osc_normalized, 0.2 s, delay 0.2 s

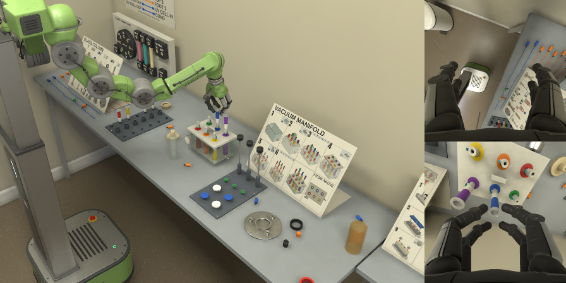R 636 -369 210, 20 7 -98, -33 94 0, 23, tips 19 -20 146, 18 19 147, -18 14 145, -18 -15 145. L 121 686 285, 0 -1 -100, 95 32 0, 126, tips 18 74 147, 18 -74 147, -18 -74 147, -18 74 147. Base. Camera -418 -1652 1204, 51 64 -58, 78 -62 0

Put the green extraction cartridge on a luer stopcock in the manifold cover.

[-0.002, 0.002, 0.091, 0.000, 0.000, 0.000, 0.61, 0.000, 0.000, 0.000, 0.000, 0.000, 0.000, 0.000, 0.009, 0.003, 0.000, 0.000, 0.000, 0.000, 0.000, 0.000, 0.000, 0.000, 0.000, -1.00, 0.000, 0.000, 0.000, 0.000, 0.000, 0.000, 0.000, 0.000, 0.000, 0.000, 0.000, 0.000, 0.000, 0.000, 0.000]
